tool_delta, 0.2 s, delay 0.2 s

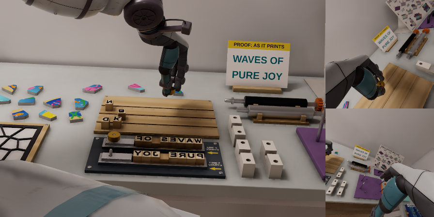R 385 188 650, 0 100 0, 37 0 93, 119, tips 21 -14 152, 30 130 154, 6 130 155. L 39 419 972, 0 100 0, -42 0 -91, 17, tips 22 -38 154, 34 -74 155, 9 -76 155. Camera 502, 2 45 90, 100 -5 0

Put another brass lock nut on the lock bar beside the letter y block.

R501501501t500500500 L495599500500500430485t501487497i499504499m499507498
